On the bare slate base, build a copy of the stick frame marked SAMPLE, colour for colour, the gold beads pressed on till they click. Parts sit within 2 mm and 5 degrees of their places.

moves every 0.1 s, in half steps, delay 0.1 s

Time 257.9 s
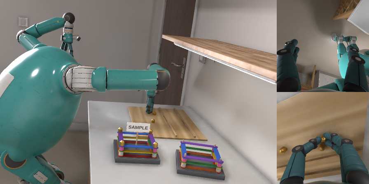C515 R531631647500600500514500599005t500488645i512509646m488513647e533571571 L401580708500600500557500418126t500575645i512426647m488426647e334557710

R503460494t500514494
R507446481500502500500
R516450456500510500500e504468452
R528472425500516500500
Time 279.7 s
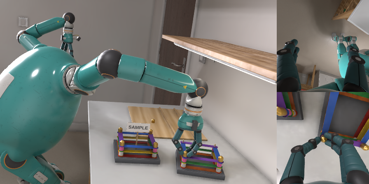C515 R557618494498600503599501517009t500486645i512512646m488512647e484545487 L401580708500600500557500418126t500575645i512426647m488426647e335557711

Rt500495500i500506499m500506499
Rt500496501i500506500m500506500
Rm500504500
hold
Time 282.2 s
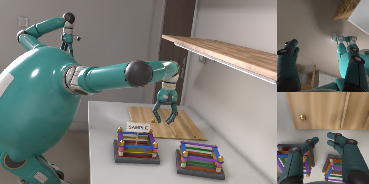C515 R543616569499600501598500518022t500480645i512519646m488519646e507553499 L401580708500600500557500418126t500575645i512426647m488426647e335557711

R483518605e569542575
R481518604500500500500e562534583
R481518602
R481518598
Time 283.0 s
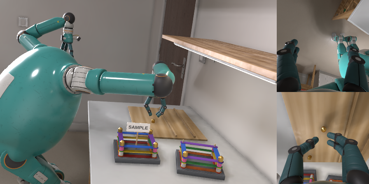C515 R535623610500600500598500518022t500480645i512519646m488519646e531569533 L401580708500600500557500418126t500575645i512426647m488426647e335557711

R499502510
hold
hold
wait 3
R500512500
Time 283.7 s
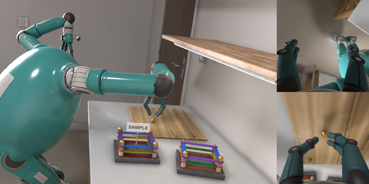C515 R535623612500600500598500518022t500480645i512519646m488519646e532570536 L401580708500600500557500418126t500575645i512426647m488426647e335557711

R500524502
R500530502
R500532502
R500528502
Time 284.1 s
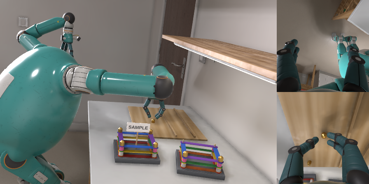C515 R535627612500600500598500518022t500480645i512519646m488519646e532572537 L401580708500600500557500418126t500575645i512426647m488426647e335557711

R500518500
R500508500
hold
R500500500
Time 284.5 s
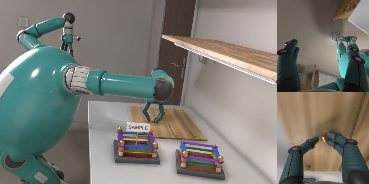C515 R535632613500600500598500518022t500480645i512519646m488519646e533574537 L401580708500600500557500418126t500575645i512426647m488426647e335557711

hold
Rt500503500i500497500m500496500
Rt500504500i500496500
Rm500496500
Rt500504500i500496500m500495500
Rt500504500i500496500m500495500
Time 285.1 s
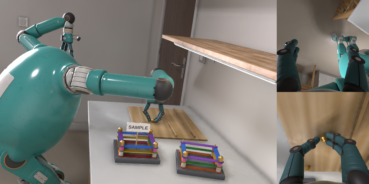C515 R535632613500600500598500518014t500484645i512516646m488515646e533574537 L401580708500600500557500418126t500575645i512426647m488426647e335557711

Rt500504500i500496500m500495500
Rt500499500i500496500m500498500
Rt500503499i500498499m500497499
Rt500511495i500493497m500491496
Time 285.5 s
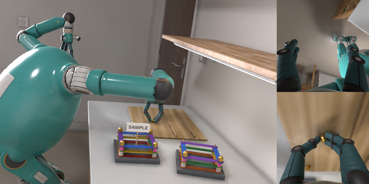C515 R535632613500600500598500518010t500485646i512513647m488512647e533574537 L401580708500600500557500418126t500575645i512426647m488426647e335557711

Rt500519491i500488495m500486494
R500498500t500515493i500491496m500490495
R500486500t500513494i500490496m500490496
R502468498t500512495e498478498
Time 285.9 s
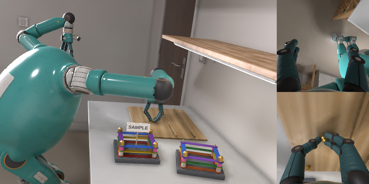C515 R535631613500600500598500518006t500488644i512512646m488510646e533574537 L401580708500600500557500418126t500575645i512426647m488426647e335557711

R507450489
R515442476
R531458447
R548478422
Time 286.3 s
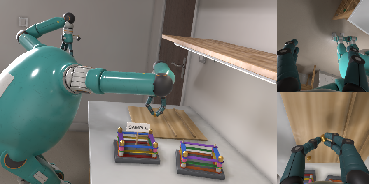C515 R537621609500600501598500518006t500488644i512512646m488510646e532568534 L401580708500600500557500418126t500575645i512426647m488426647e334557710

R556490408
R556492406
R556492408498500498500
R556492410
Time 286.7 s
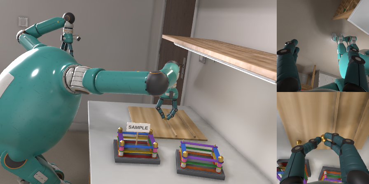C515 R550618588500600501598500518006t500488644i512512646m488510646e525564518 L401580708500600500557500418126t500575645i512426647m488426647e334557710

R556492408
R556492408500500498500
R556490410
R556490408
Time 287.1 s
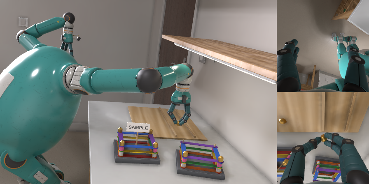C515 R562616568502600501598498518006t500488644i512512646m488510646e517559508 L401580708500600500557500418126t500575645i512426647m488426647e334557710

R556490410
R558486409500502498500
R558484409
R556486408498500498500
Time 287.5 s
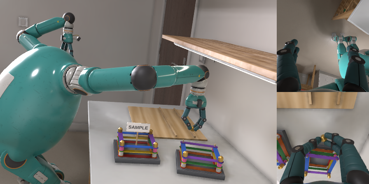C515 R575614547502600502599498517006t500488644i512512646m488510646e512557503 L401580708500600500557500418126t500575645i512426647m488426647e334557710

R556490408t500513494i500488495
R556496410t500515493i500487494m500488495
R551500420500500498500t500516493i500486494m500487495
R543500433t500518491i500485493m500486494
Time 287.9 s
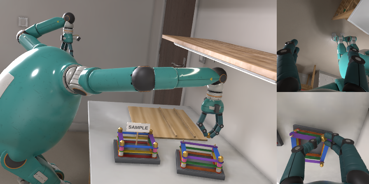C515 R587612527503600501599497517006t500488644i512512646m488510646e513558503 L401580708500600500557500418126t500575645i512426647m488426647e334557710

R530504453
R517508474498500498500
R508506487
hold
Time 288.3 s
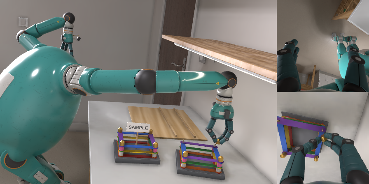C515 R592613518504600502598496517005t500488644i512512646m488510646e516560505 L401580708500600500557500418126t500575645i512426647m488426647e334557710

hold
hold
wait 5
R502500502
hold
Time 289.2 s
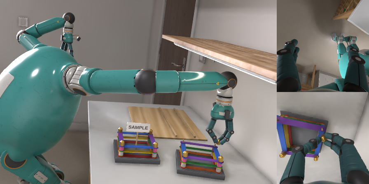C515 R592613518504600501598496517005t500488644i512512646m488510646e516560505 L401580708500600500557500418126t500575645i512426647m488426647e334557710

hold
hold
R496500512498500498500
R491502523497500496500
R491504521
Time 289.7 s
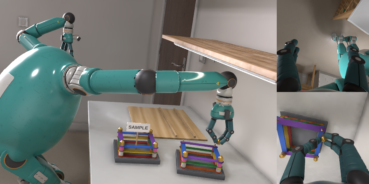C515 R592613519505600501598495517005t500488644i512512646m488510646e516560505 L401580708500600500557500418126t500575645i512426647m488426647e334557710

R494506517
R497508510500500500500
R499510504
R500512500
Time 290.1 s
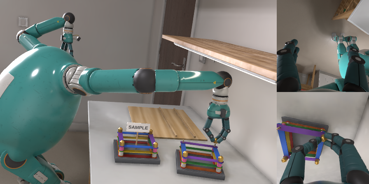C515 R591615523506600499598494517005t500488644i512512646m488510646e514559504 L401580708500600500557500418126t500575645i512426647m488426647e334557710

R500512500
R500512500
R500514502
R500512502
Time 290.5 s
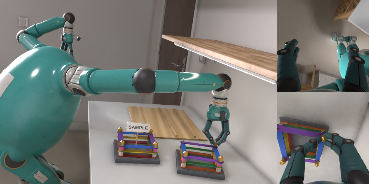C515 R591617523506600499598494517005t500488644i512512646m488510646e514560504 L401580708500600500557500418126t500575645i512426647m488426647e334557710

R500512502
R500516502
R500520502
R500520502
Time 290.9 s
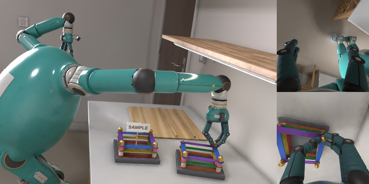C515 R591618523507600499598493517005t500489644i512511645m488510646e514560504 L400580708500600500557500418126t500575645i512426647m488426647e334557710

hold
R500512502
R500506502
R502502502
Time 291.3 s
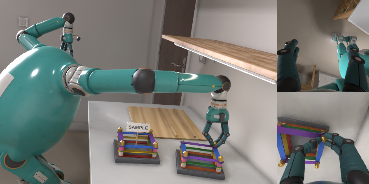C515 R591618522507600499598493517005t500489644i512512645m488510646e514560504 L401580708500600500557500418126t500575645i512426647m488426647e334557710

R502496502
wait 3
Rt500509496i500492497m500492497
Rt500499500i500499500m500499500
Rt500499500i500501500m500501500
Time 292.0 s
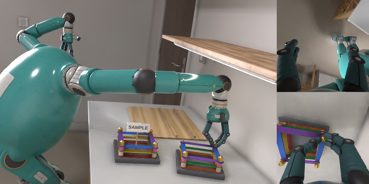C515 R591618522506600499598494517007t500487644i512512646m488510646e514560504 L401580708500600500557500418126t500575645i512426647m488426647e334557710

R500498502t500498500i500503500m500503500
Rt500497500i500504500m500504500
Ri500504500m500504500
Ri500502500m500503500
Rm500503500
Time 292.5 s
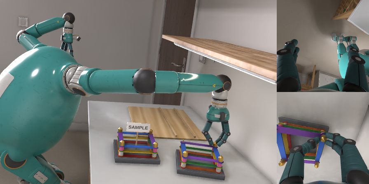C515 R591618523506600500598494517014t500484645i512516646m488514646e514560504 L401580708500600500557500418126t500575645i512426647m488426647e334557710

Rm500503500
Rt500498500i500501500
Ri500502500m500502500
Rt500497500
Rt500498501i500502501m500501500
hold
R500492500
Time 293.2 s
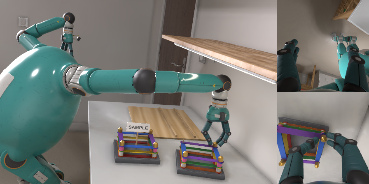C515 R591618523506600499598494517020t500481645i512518646m488518646e514560504 L401580708500600500557500418126t500575645i512426647m488426647e334557710

R500480500
R493468505
R480462516
R462470529
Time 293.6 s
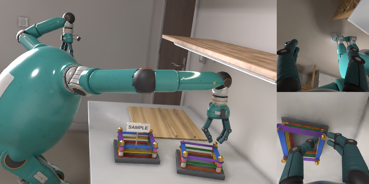C515 R590614523506600500598494517022t500480646i512519647m488519646e514559504 L401580708500600500557500418126t500575645i512426647m488426647e334557710

R438492546500500502500
R422510557
R417518562499500504500
R419518562
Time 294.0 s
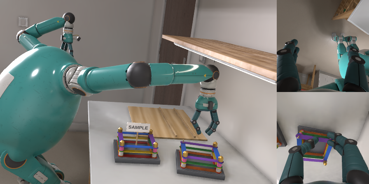C515 R578611533506600499598494517022t500480646i512519647m488519646e507553499 L401580708500600500557500418126t500575645i512426647m488426647e334557710

R422518561501500504500
R420518560
R422518561502500502500
R422518561501500504500
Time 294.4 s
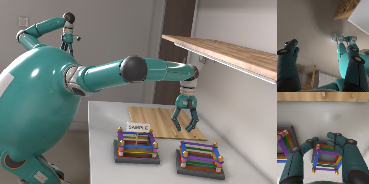C515 R561615546504600499598496517022t500480646i512519647m488519646e502549497 L401580708500600500557500418126t500575645i512426647m488426647e334557710

R420518560
R422518559501500504500
R422518559
R424516559
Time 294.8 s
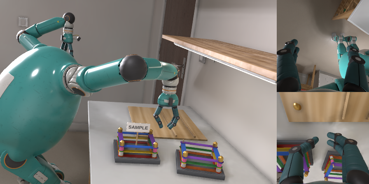C515 R543619560502600499599498517022t500480646i512519647m488519646e503549497 L401580708500600500557500418126t500575645i512426647m488426647e334557710

R428516555501500504500
R440514547
R453510534
R469508522
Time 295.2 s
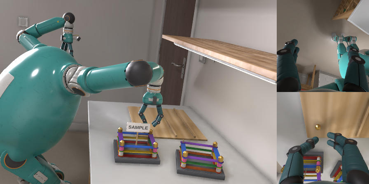C515 R528622572500600500599500517022t500480646i512519647m488519646e508553500 L401580708500600500557500418126t500575645i512426647m488426647e334557710

R484504514
R493500507
R498500502
hold
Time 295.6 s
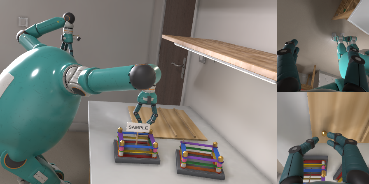C515 R523623576500600500599500517022t500480646i512519647m488519646e511556502 L401580708500600500557500418126t500575645i512426647m488426647e334557710

hold
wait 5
R500502498
hold
R500500500
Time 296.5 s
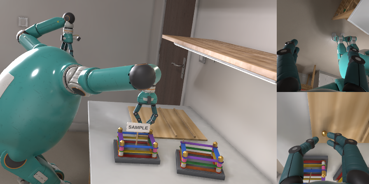C515 R523623575500600500599500517022t500480646i512519647m488519646e511556502 L401580708500600500557500418126t500575645i512426647m488426647e334557710

hold
R500502500
R500510502
R502522502
R502530502
R502532502502498500500
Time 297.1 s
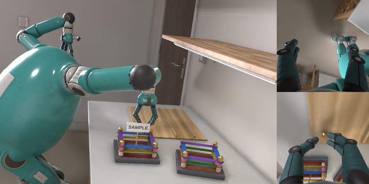C515 R523626576500600500599500517022t500480646i512519647m488519646e512557502 L401580708500600500557500418126t500575645i512426647m488426647e334557710

R500526502
R500518500500500500500
R500508500
R500502500
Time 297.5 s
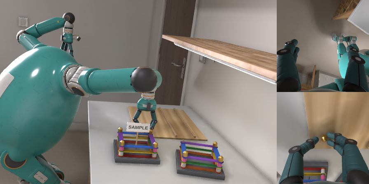C515 R523631576500600500598500518022t500480646i512519647m488519646e513558503 L401580708500600500557500418126t500575645i512426647m488426647e334557710

hold
hold
Rt500505500i500494500m500495500
hold
Rt500506500i500494500
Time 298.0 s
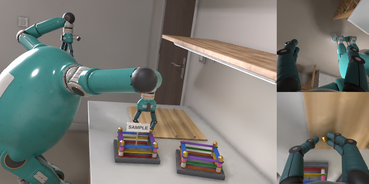C515 R523632576500600500598500517018t500482646i512517647m488517646e513559503 L401580708500600500557500418126t500575645i512426647m488426647e334557710

Rt500506500i500494500m500495500
Rt500505500i500494500m500495500
Rt500500499i500499500m500495500
Rt500508496i500494497m500495498
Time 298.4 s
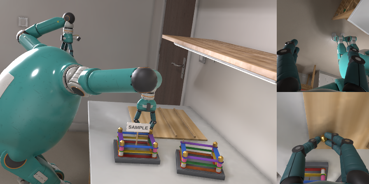C515 R523631576500600500598500517009t500486646i512512648m488513647e513559503 L401580708500600500557500418126t500575645i512426647m488426647e334557710

Rt500516492i500488494m500490495
Rt500523488i500484492m500485492
Rt500521490
R500494500i500485493
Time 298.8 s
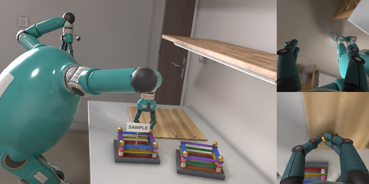C515 R523632576500600500598500517005t500489644i512510646m488512646e513559503 L401580708500600500557500418126t500575645i512426647m488426647e334557710

R500482500
R504464497t500519491m500485493
R509446493
R523448477
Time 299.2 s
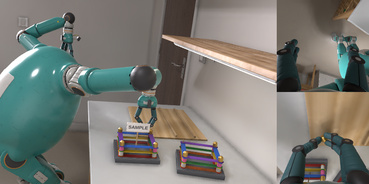C515 R524626575500600500598500518005t500489645i512510646m488512646e512557502 L401580708500600500557500418126t500575645i512426647m488426647e334557710

R546464453
R563478435500500498500e453466472
R568484428
R566486424
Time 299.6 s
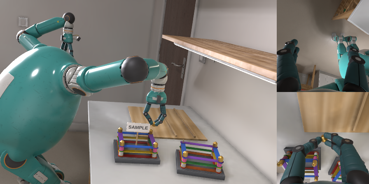C515 R535618564501600501598499518005t500489645i512510646m488512646e504549497 L401580708500600500557500418126t500575645i512426647m488426647e334557710

R561486421500500498500
R556480423
R555476418
R551480418500500498500
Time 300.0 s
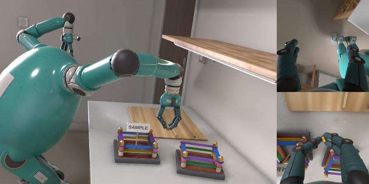C515 R548614547502600501598498518005t500489645i512510646m488512646e495544493 L401580708500600500557500418126t500575645i512426647m488426647e334557710

R549488416501500496500
R543496419e487500492
R535500430498500498500
R525502449
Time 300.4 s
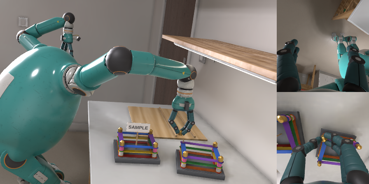C515 R558612528503600502598497518005t500489645i512510646m488512646e490542492 L401580708500600500557500418126t500575645i512426647m488426647e334557710

R514506466
R508508481
hold
hold
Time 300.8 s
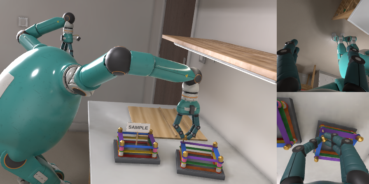C515 R561613522504600501598496518005t500489645i512510646m488512646e490542491 L401580708500600500557500418126t500575645i512426647m488426647e334557710

hold
hold
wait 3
R497500510499500496500
R493500519495500493500
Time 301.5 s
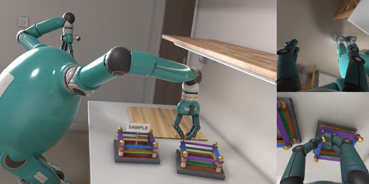C515 R561614522504600501598496518005t500489645i512510646m488512646e490542491 L401580708500600500557500418126t500575645i512426647m488426647e335557710

R493500519
R494504513498500498500
R497508506
R500510500
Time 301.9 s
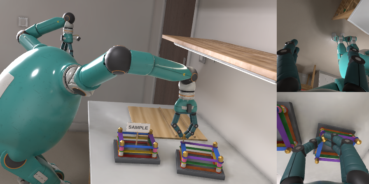C515 R560614525507600499598493518005t500489645i512510646m488512646e490542491 L401580708500600500557500418126t500575645i512426647m488426647e335557710

R500512500t500518491m500484493
R500512502
R500510500
R500510500
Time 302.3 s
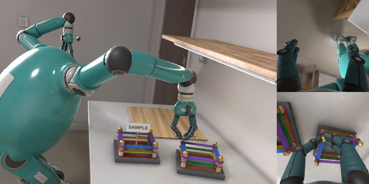C515 R560616526507600499598493518005t500489645i512510646m488512646e490542492 L401580708500600500557500418126t500575645i512426647m488426647e335557710

R500512500
R500512500
R500516500
R500520500
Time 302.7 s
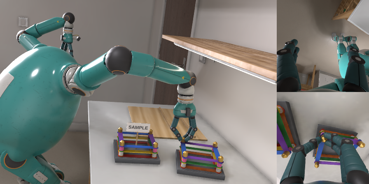C515 R560618526508600499598492518005t500489645i512510646m488512646e490542492 L400580708500600500557500418126t500575645i512426647m488426647e335557710

R500520500
Rt500519490m500485494
R500512502
R500506502
R500502502500500502500
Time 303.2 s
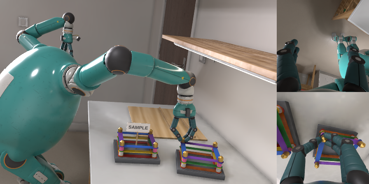C515 R560618525508600498598492518005t500489644i512510646m488512646e490542492 L400580708500600500557500418126t500575645i512426647m488426647e334557710

R500496502
hold
hold
hold
